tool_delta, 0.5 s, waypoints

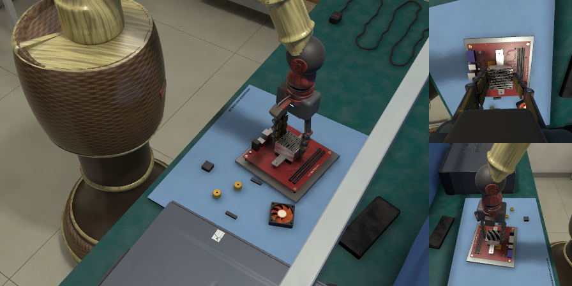R 190 911 789, 1 100 0, 75 -1 -67, 57. Camera 997, 0 76 65, 100 0 0

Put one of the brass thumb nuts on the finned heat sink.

R500500501500500500511
